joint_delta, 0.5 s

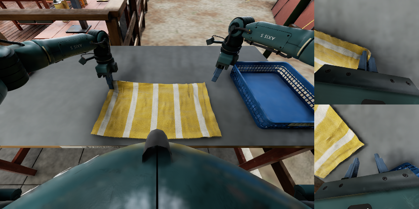R joints 90 36 -99 61 -81 82 -39, 584 -275 848, -3 8 -100, 89 -45 -6, 46. L joints 86 26 -100 55 -80 88 -62, 558 221 806, -21 -1 -98, 98 0 -21, 3. Torso joints 321. Base. Head 0 52. Camera 104 0 1242, 62 0 -79, 0 -100 0

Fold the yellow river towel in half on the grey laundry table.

R507492496528476506403500 L500500500501500499500497 B500500500
